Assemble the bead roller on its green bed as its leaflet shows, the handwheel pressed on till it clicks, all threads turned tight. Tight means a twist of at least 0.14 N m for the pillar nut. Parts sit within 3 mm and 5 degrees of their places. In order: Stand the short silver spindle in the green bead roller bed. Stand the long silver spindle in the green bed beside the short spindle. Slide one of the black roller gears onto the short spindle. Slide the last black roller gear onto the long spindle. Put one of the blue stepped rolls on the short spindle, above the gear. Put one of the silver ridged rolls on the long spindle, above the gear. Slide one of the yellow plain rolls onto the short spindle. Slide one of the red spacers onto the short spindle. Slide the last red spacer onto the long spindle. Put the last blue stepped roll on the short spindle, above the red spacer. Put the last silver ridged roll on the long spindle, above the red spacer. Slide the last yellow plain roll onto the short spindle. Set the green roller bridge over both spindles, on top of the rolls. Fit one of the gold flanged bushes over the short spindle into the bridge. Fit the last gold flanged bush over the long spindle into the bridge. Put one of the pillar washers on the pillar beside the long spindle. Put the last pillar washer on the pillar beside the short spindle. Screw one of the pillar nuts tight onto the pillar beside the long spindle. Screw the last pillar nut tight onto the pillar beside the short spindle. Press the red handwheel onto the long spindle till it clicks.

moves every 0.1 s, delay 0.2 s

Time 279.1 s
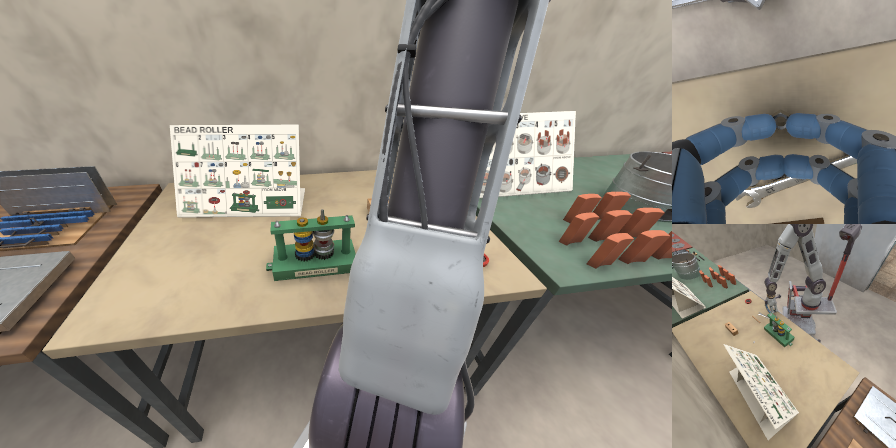C537 R539625362500600500400500501007t519487631i518510631m482506629r482494629e525479318 E444537

R473453520500490500500
R468455524499489500500
R465458527499488500500
R463462529500487500500
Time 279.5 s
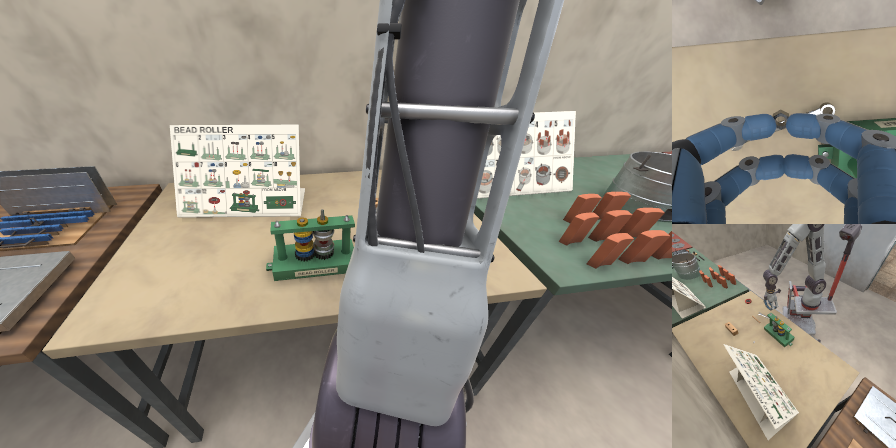C537 R528606369501600500401501488007t519487631i518510631m482506629r482494629e517474306 E444537

R461465530500486501500
R461471529500486501500
R465478526500487501500
R473486520500490500500t500508496i500489494m500492496r500508496
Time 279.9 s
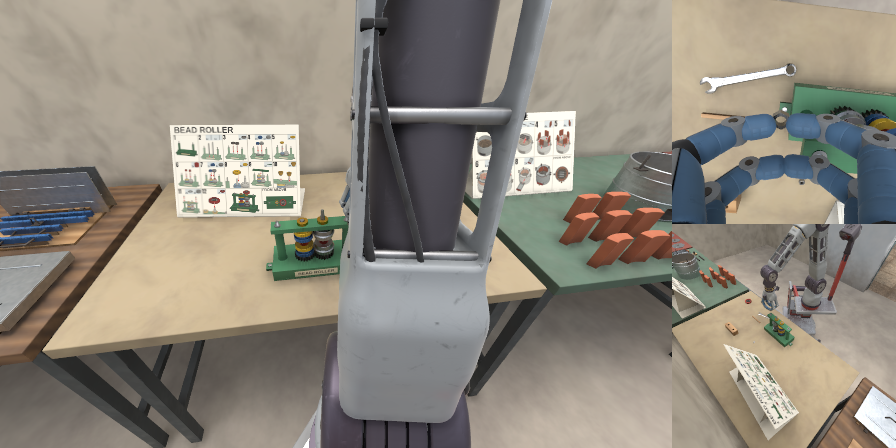C537 R512591382501600500405501469007t519487631i518510631m482506629r482494629e512474305 E444537

R483495513500494500500
R491500507
R497501503500499501500
hold
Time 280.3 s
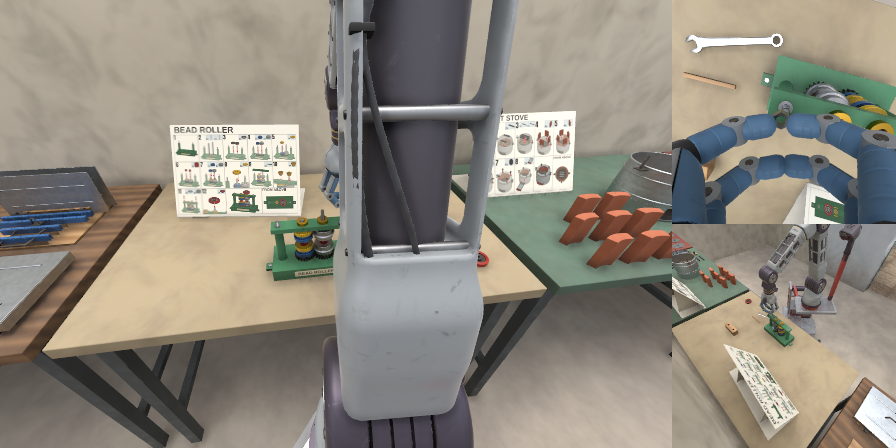C537 R504587388501600500409501459007t519487631i518510631m482506630r482494629e509474308 E444537

hold
hold
R499504500
R499509500
R499514501
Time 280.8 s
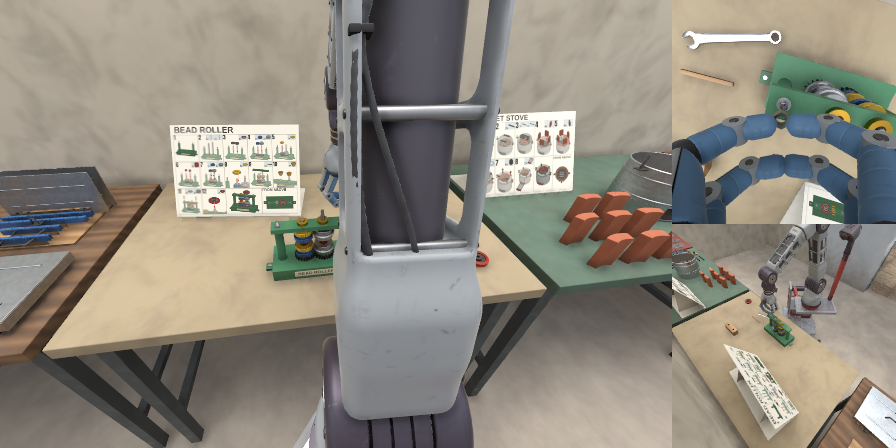C537 R504588388500600500409500459007t519487631i518510631m482506630r482494629e509475308 E444537

R499516501
R499514500
R499510500
R500507500
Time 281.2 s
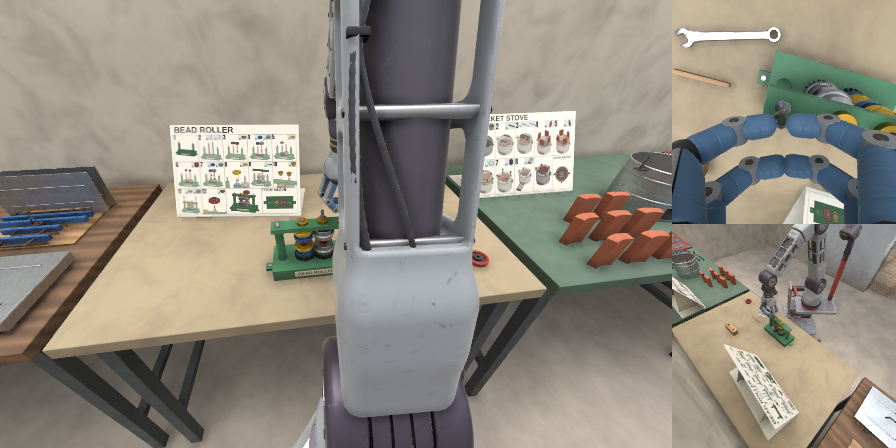C537 R503593388500600500409500459007t519487631i518510631m482506630r482494629e509476312 E444537

R500506500
R500504500501503500500
R501502501501507500500
R502501501500514500500
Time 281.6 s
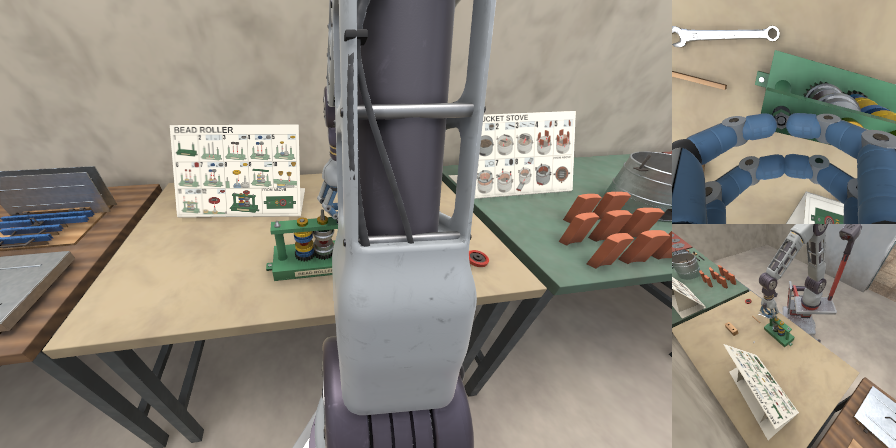C537 R503596388500600500409500459007t519487631i518510631m482506630r482494629e509476313 E444537

R503501502500522500500
R505501501500533500500
R507501501501543500500
R508501500501550500500
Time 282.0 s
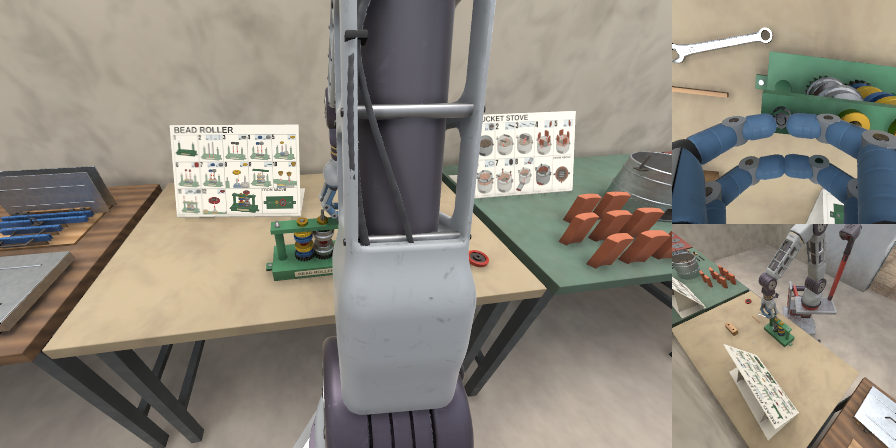C537 R504596389500600500402500483007t519487631i518510631m482506630r482494629e509476314 E444537

R509501498501553500500
R508502496500554501500
R507502495500555501500
R506501494500555500500
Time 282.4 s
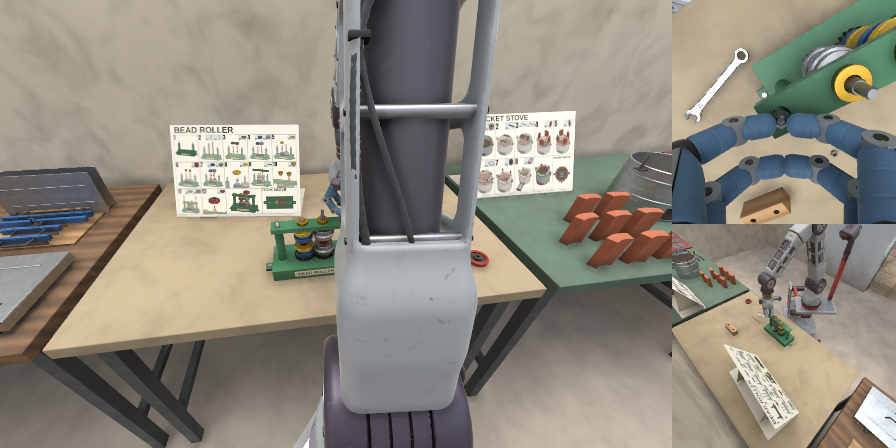C537 R508596388500600500414500551007t519487631i518510631m482506630r482494629e510476313 E444537

R505501493500555500500
R503501492501555500500
R501501491501555500500
R499501491500555500500
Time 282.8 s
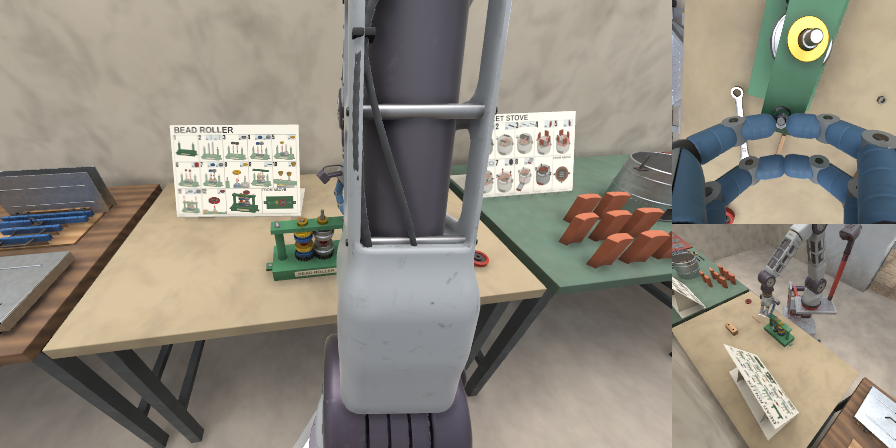C537 R510596386500600500475500597007t519487631i518510631m482506630r482494629e511475310 E444537

R498501492500555500500
R496501492500555500500
R494501493500554500500
R493501495500554500500
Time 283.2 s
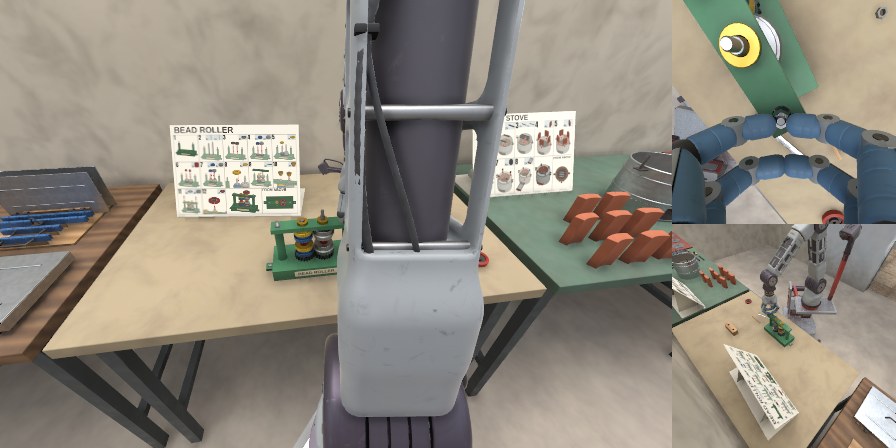C537 R510596382500600500551500586007t519487631i518510631m482506630r482494629e511474307 E444537

R492501496500555500500
R491501498500555500500
R491501499500551500500
R494501500500533500500
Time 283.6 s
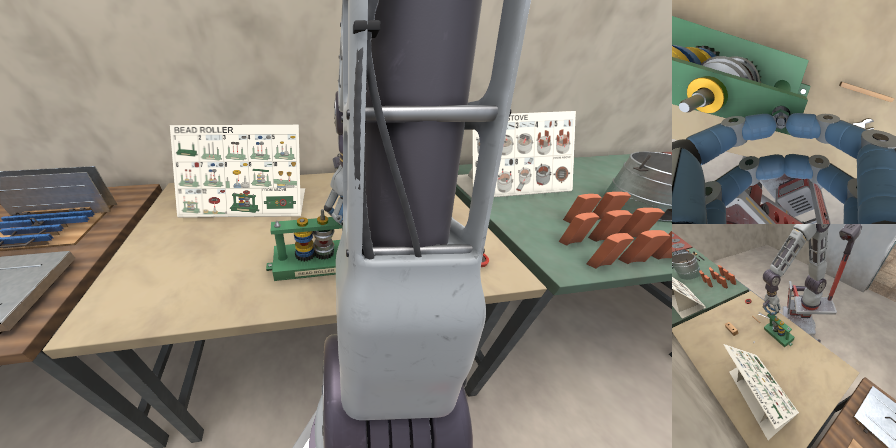C537 R507596379500600500597500525007t519487631i518510631m482506630r482494629e510474306 E444537

hold
R499501501500503500500
hold
R500501501
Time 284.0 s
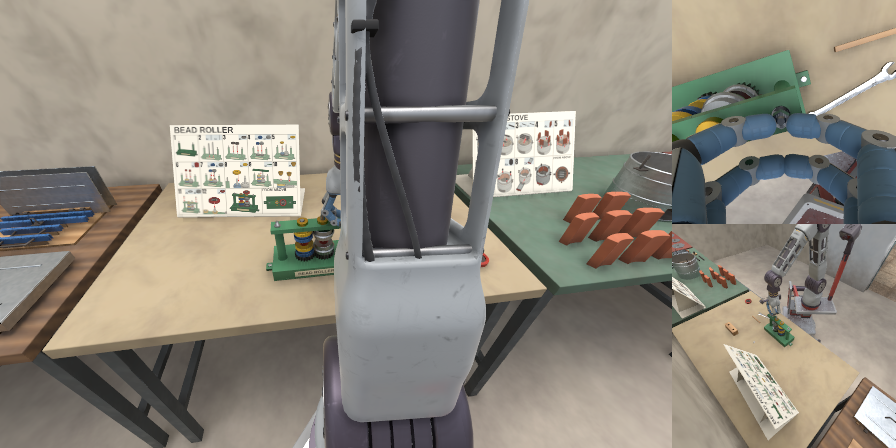C537 R506596379500600500599500487007t519487631i518510631m482506630r482494629e510474305 E444537

Rt500505497i500491495m500494497r500506497
R500501501500498500500t500502499i500497498m500498499r500502499
R500501501500495500500t500499500i500501500m500501500r500499500
R501501501500490500500
R503501501499484500500t500498500i500501500m500501500r500499500
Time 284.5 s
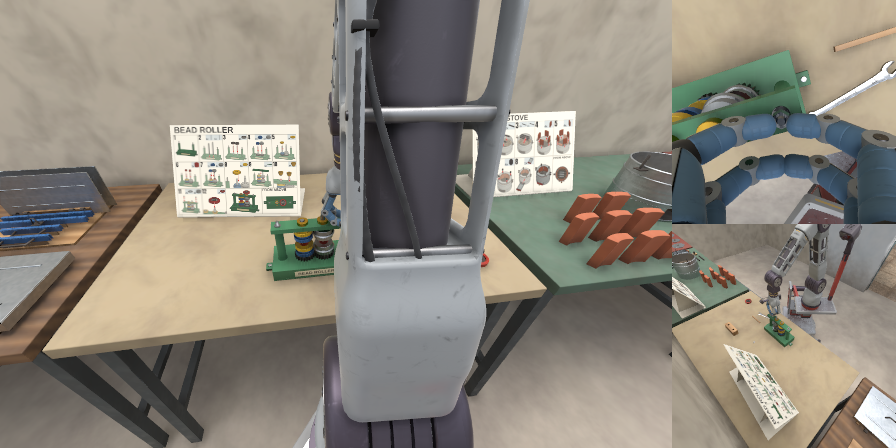C537 R506596379500600501599500488007t519487631i518510631m482506630r482494630e510474305 E444537

R505501501499473500500t500498500i500501500
R506500501500462500500t500496500i500504500m500503500r500497500
R507500503500451500500t500495500i500506500m500507500r500493500
R507500505500443499500t500497500m500508500r500493500
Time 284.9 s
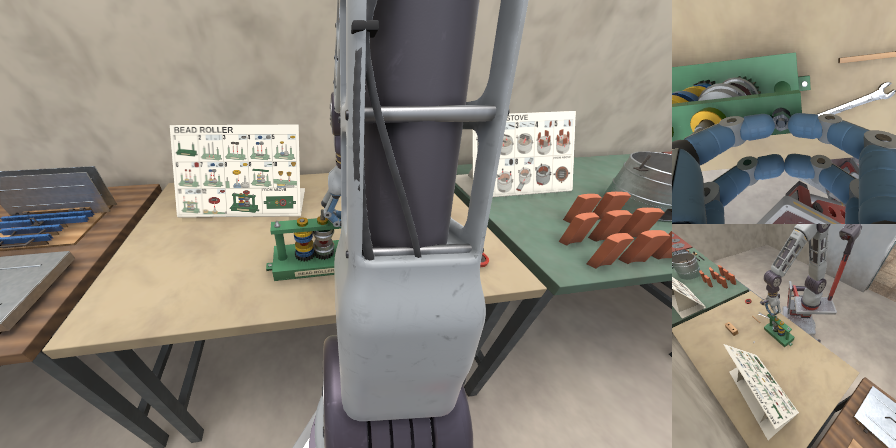C537 R507597379500600500598500519010t519485631i518512631m482507630r482492630e510474306 E444537

R506500508500439499500t500501500i500502500r500494501
R505499508500439500500
R503500509499439500500
R501500509499439500500
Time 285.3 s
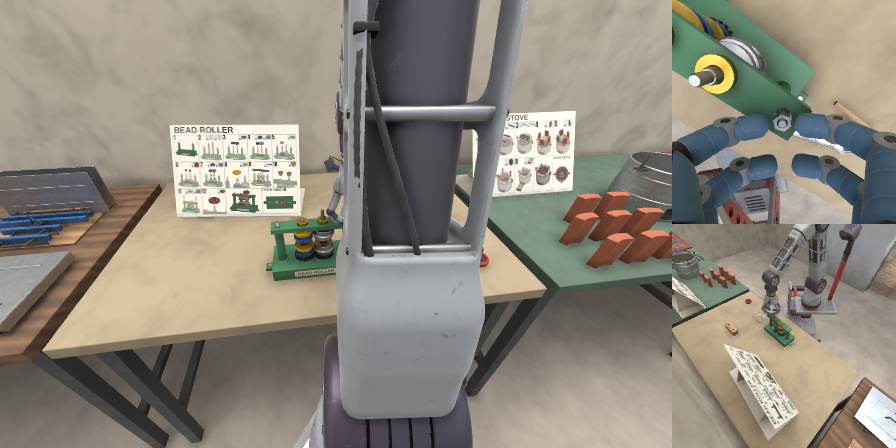C537 R510597382500600501553499585018t519482631i518517631m482515630r482485630e511475308 E444537

R499501510500438500500
R497500509500438500500
R495500508500439499500
R494500506500439500500
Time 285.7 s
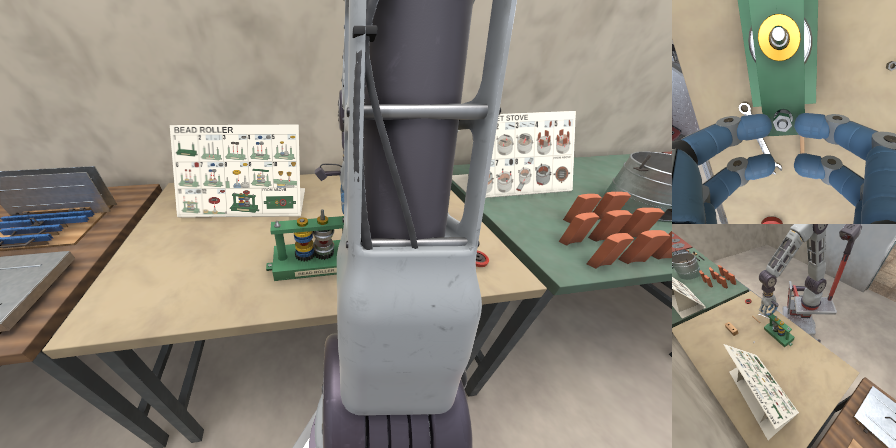C537 R510597386500600500468500595016t519483631i518516631m482516630r482484631e511476311 E444537

R492500505500438500500
R492500504500442500500
R495500502500464500500
R498500500500486500500
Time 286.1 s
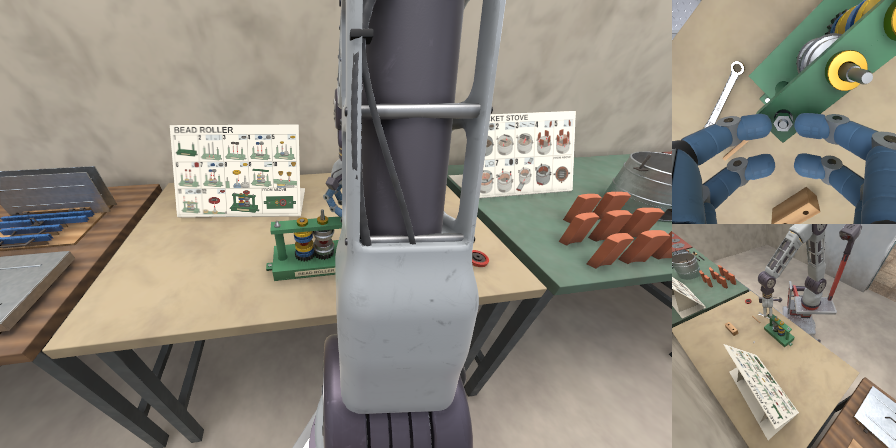C537 R507597388500600500406500535016t519483631i518516631m482516630r482484631e510476313 E444537

hold
R500500500
Rt500503500i500498500m500499501r500502500
Rt500506500i500495500m500496501r500505500
